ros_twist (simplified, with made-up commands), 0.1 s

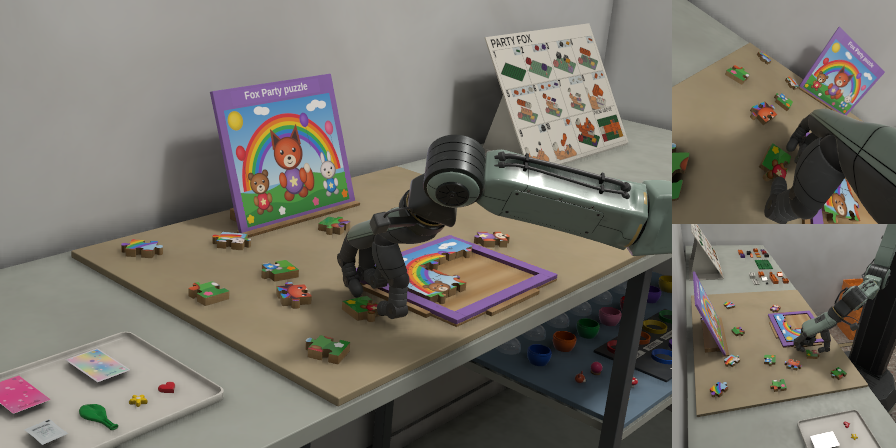R 700 45 18, 1 0 -100, 72 -69 1, 30, tips 22 22 129, 22 90 131, 8 53 90, -13 49 79. Base. Camera 475 1242 585, 21 -91 -35, -97 -25 6

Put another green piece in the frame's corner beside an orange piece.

twist: {linear: {x: 0.000, y: 0.000, z: 0.000}, angular: {x: 0.00, y: 0.00, z: 0.00}}
gripper: {position: 0.027}
thumb: {thumb_x: 0.003, thumb_y: 0.035, thumb_z: -0.015}
index: {index_x: 0.000, index_y: -0.031, index_z: -0.009}
middle: {middle_x: 0.000, middle_y: 0.000, middle_z: 0.000}
ring: {ring_x: 0.000, ring_y: 0.000, ring_z: 0.000}
cmd_vel: {linear: {x: 0.000, y: 0.000}, angular: {z: 0.00}}
